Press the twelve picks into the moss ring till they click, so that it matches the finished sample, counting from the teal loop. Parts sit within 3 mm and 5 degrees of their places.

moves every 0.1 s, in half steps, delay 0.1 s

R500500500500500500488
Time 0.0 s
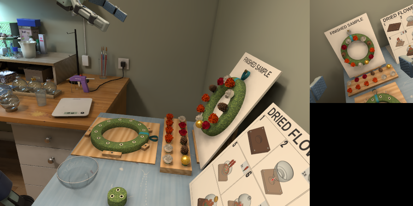C523 R474507405586550491483512402138e358429359

R508506504498496502500
R521516511496490504477
R533530518494482508500
R543542524495474512484
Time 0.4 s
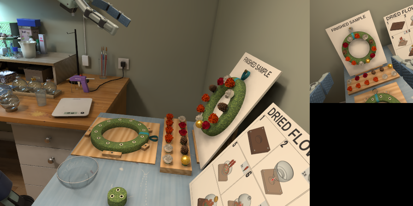C523 R477510406585552495488510401113e359428360

R549546526493470514500
R551548527493470514481
R550550530493470512500
R549552528493470512481
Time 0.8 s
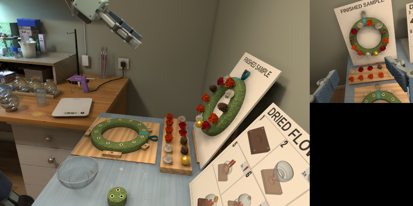C523 R489522413578562511512504401089e371429370

R543548524493474510500
R535540518494480508500
R527534517496484508500e545510516
R527530515496484508488e550512497
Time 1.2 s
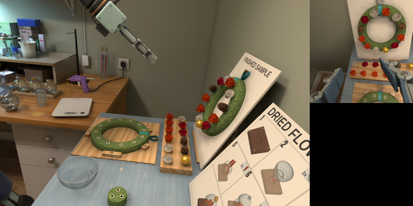C523 R497531417571568520527501404076e382431377

R529532515496484508500e559514483
R529536515496482506500e565516473
R527538515496484506500e568520464
R529546517494482508488e578530458
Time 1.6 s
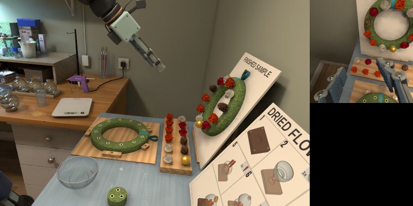C523 R502538420565572525537499407064e392433373

R539560520495476510500e597546447
R545574524495474512481e609564440
R543582522495474510500
R537584520495476510500
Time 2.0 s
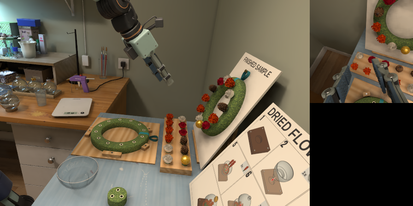C523 R512554425552579533555499416040e419448360

R531586518496480508500e588586461
R527582515496484506500e571580472
R516566509498490504500e549562483
R508544506498494502500e529540488
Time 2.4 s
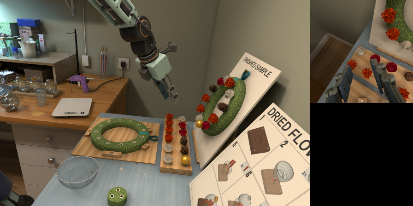C523 R518572429543583536565500424040e435465353

R502520500e514518495
Re502502500
hold
hold
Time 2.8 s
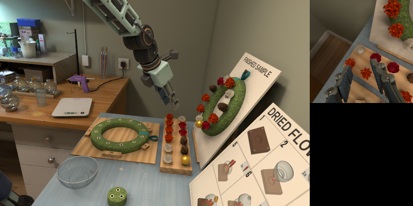C523 R518574429542583536565500424040e436467352

R504522502
R506544504
R506558504
R502560502
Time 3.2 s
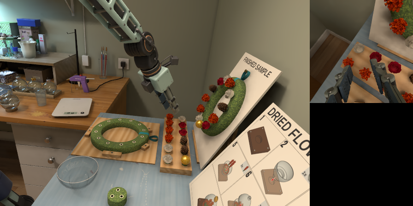C523 R519582429542583536565500424040e439471355

R502558500
R502550500
R500536500
R498520500
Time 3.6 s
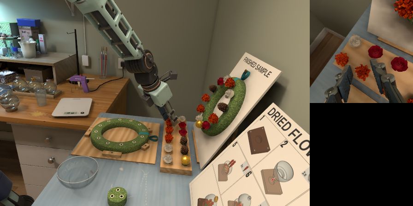C523 R519592429542583536565500424040e442475359

hold
R500502500
hold
R500500500500500500477
hold
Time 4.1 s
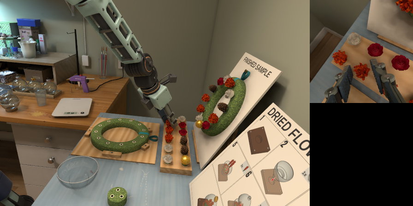C523 R519594429542583536565500424039e442475361

hold
hold
hold
hold
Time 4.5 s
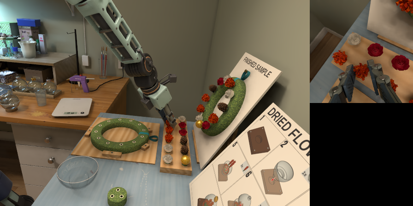C523 R519594429542583536565500424028e442475361

R500498500
R500482500
R496464500
R474450501
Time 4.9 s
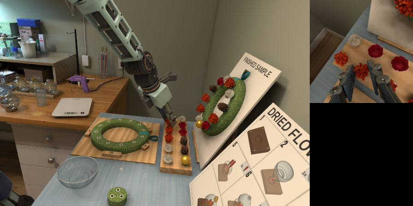C523 R519590429542583536565500424028e441473360

R450444503
R426456504
R406476505
R396494503
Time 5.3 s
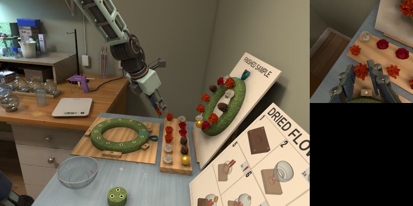C523 R504581430543583537565500424028e429457368

R396498503e416438612
R398500503e422456588
R400502501
R402504501
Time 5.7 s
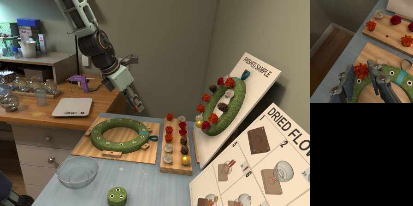C523 R481580430543582537565500424028e411446389

R408506501
R426508502
R450508503
R476508501
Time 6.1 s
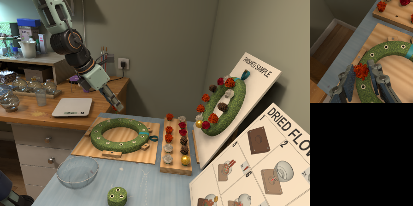C523 R465581431543583537565500424028e402443396

R492504498
hold
hold
R490504497
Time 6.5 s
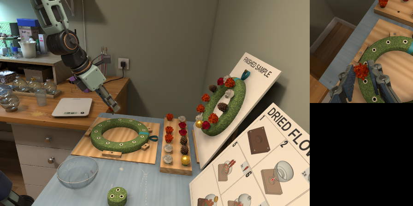C523 R464582430542583537565500424028e402443396

R482510491
R481518489e495510526
R488526491
R496528496
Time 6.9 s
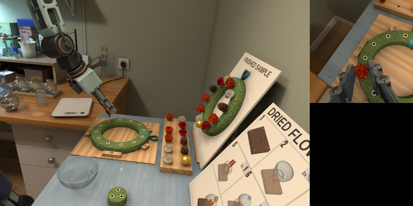C523 R461585429542583537565500424028e401445400

R498528498
R500528500
R500528500
R500528500e508526536
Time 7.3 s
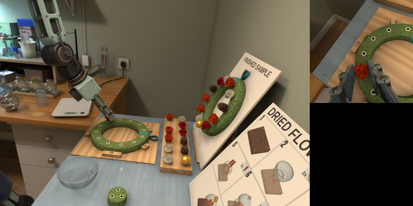C523 R461591428542583537565500424028e405449405

R498526500e504526538
R500528500
hold
hold
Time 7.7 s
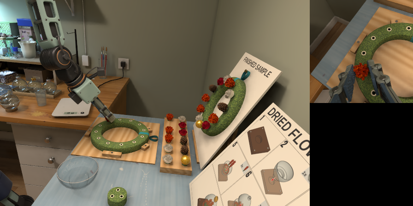C523 R461592428544582538565500424028e404451409

hold
R500514500
R500504500496500504510
R500502500496500502509
hold
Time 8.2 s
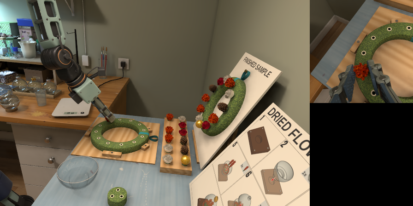C523 R460592428543583537565500424029e404451408

hold
R500496500
R500478500
R502456500500500500503
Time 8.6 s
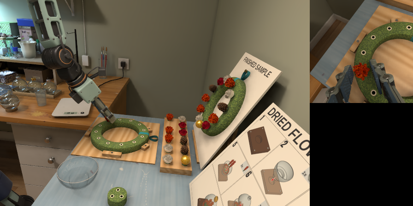C523 R460591428543583536565500424037e403449407

R510432499
R526422501
R560436501502500500500
R592462501
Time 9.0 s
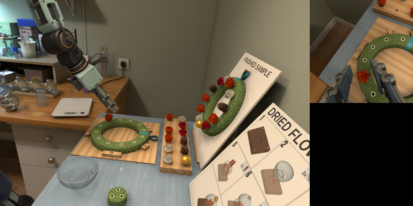C523 R465576429543583536565500424040e398440393

R608484501
R610494498
R608496499
R608496501502500498500
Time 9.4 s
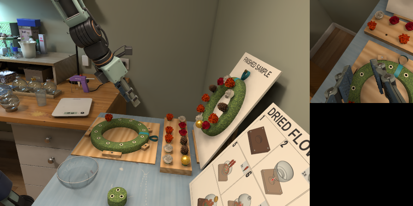C523 R488573429543583536565500424040e412445383

R610498500
R606500501
R606506503
R604516501502500498500
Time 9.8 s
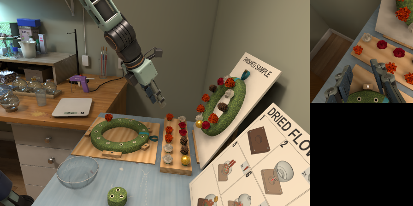C523 R509573428543582537565500424040e420452387

R592532501
R576546500
R548550502
R522544501502500496500
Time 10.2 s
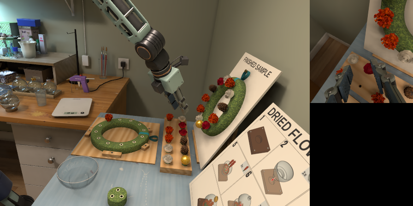C523 R530581428543582537565500424040e434469393

R504526502
hold
hold
hold
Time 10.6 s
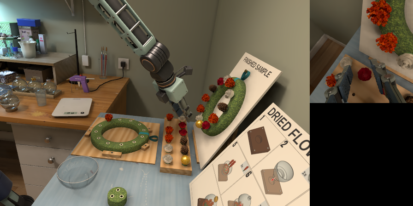C523 R532585428544581538565500424040e435471391

R500510500
R500522500
R500534500
R500538500
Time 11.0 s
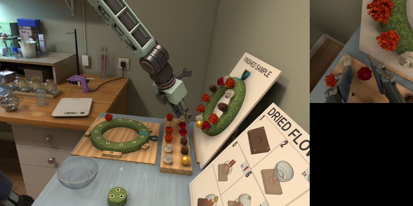C523 R532589428544581538565500424040e437473391

R500530498
R500516500
R500506500
hold
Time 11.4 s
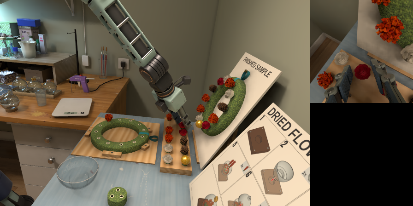C523 R532594428544581538565500424040e439476389

hold
R498500500500500500486
hold
hold
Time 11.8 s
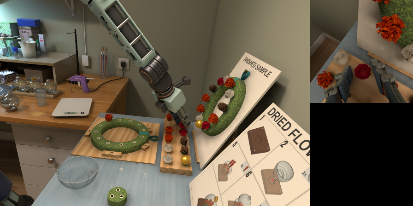C523 R532594428544581538565500424035e439476389

hold
R500498500
R500482500
R498464500500500500497
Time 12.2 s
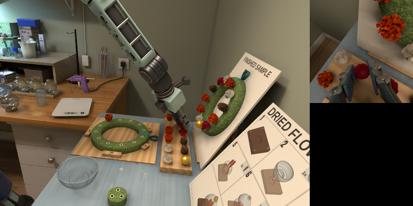C523 R532594428544581538565500424028e438475390

R480446501
R460442500
R438454501
R424474500
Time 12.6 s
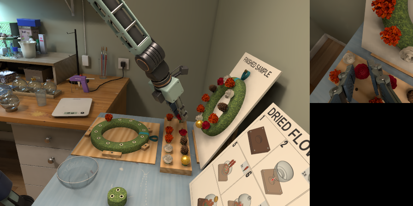C523 R526582428545581538565500424028e431464389

R418490500498500502500
R416496500
R422502502
R430506500
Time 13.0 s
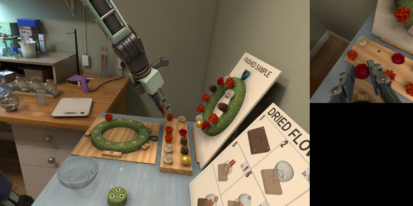C523 R508580429545581537565499424028e425454380

R436508499
R444510505
R462510500
hold
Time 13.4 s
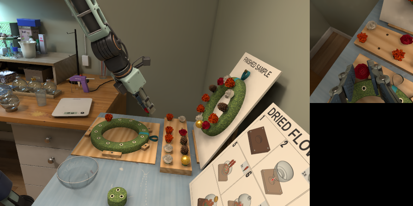C523 R496581429544581538565500424028e419451386

R498502500
hold
hold
R490504493
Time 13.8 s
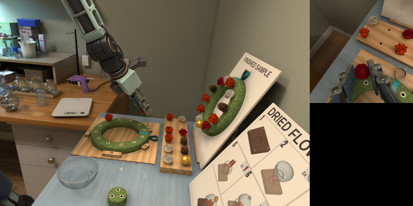C523 R494582429544582538565500424028e418451387

R479508485
R479516487
R488524493
R496530496
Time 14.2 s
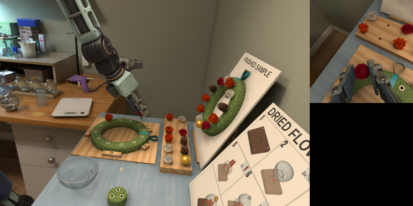C523 R490584426544581538565500424028e418451391

R500528498
R500526500
R500522500500500500508
R496520500
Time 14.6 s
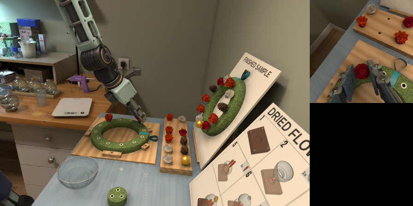C523 R491589426545581538565500424028e420455394

hold
hold
R500494500
R500478500
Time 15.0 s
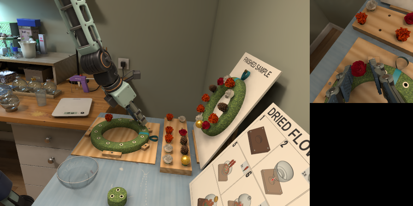C523 R490591426544581538565500424036e421455395

R500462500
R502468502
R504484504
hold
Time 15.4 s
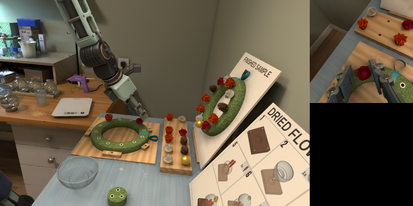C523 R490585426544581538565500424036e418452391

hold
R500500500
R500500500500500500464
R500502500
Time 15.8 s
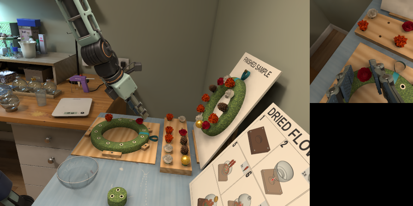C523 R491585426544582538565500424035e418451391

hold
hold
hold
hold
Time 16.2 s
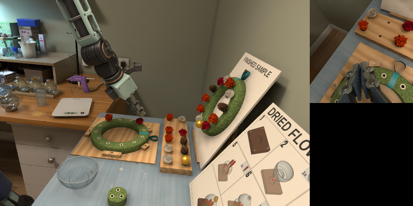C523 R491585426544582538565500424000e418451391

R500504500
R500510500
R500516500
R500520500
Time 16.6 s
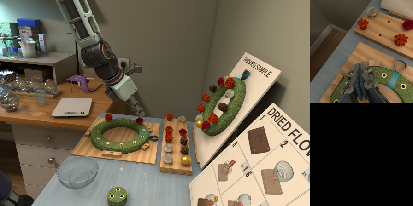C523 R491587426544581538565500424000e419453392

R500524500
R500528500
R500530500
hold
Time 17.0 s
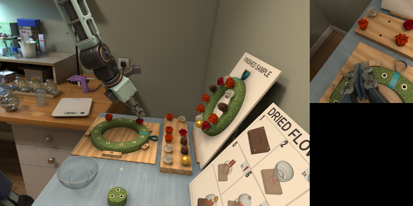C523 R491587426545580539565500424000e419453394

hold
R502510500
R502490498
R510478494
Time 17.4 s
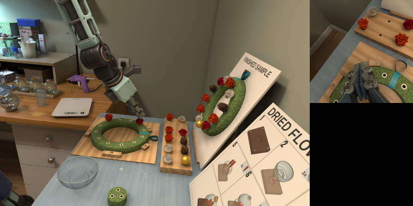C523 R491586426544582538565500424000e418452392

R521470483500500500540
R540480464
R557490447500500502500e532508426
R565498439498500502500e537516432
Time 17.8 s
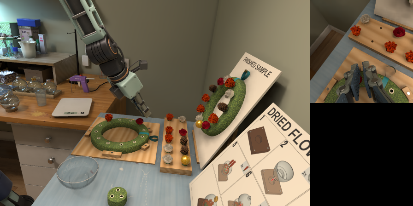C523 R497582421544582537565500424015e419451385

R565498439498500502500e530520462
R563502445
R561508443498500502500
R548516454
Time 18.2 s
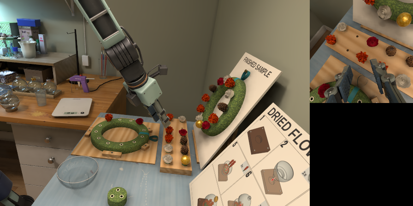C523 R513583406542583536565500424040e428457376

R533518472
R517512487
hold
hold
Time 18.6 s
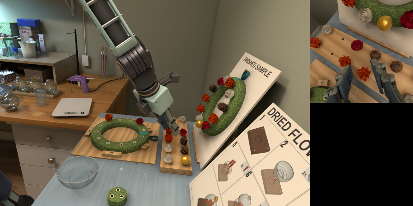C523 R517585402542583536565500424040e431460375

R498500500
R500502500
R500510500
R498522502
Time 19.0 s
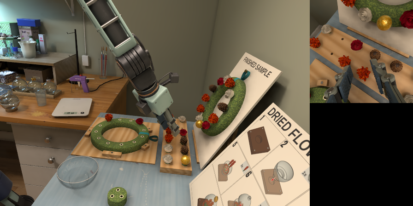C523 R517586402542583536565500424040e432461375

R498532502
R498538502
R500530498
R500516500
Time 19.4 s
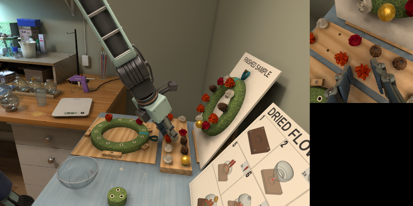C523 R517593402542583536565500424040e435465373

R500506500
hold
hold
R500500500500500500477
hold
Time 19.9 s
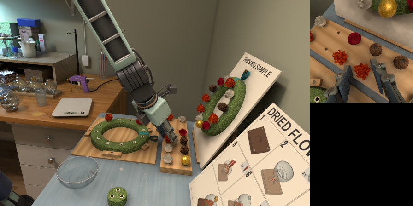C523 R517594402542583536565500424040e436465372

hold
hold
hold
hold
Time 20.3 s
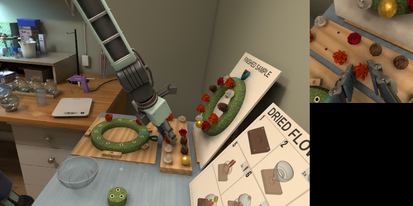C523 R517594402542583536565500424028e436465372

R500496500
R500482500
R496464498
R480450497
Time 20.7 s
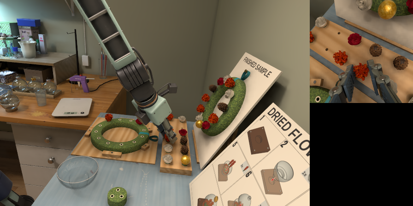C523 R517591402542583536565500424028e433463373

R460444494
R439456489
R427474486
R419488486
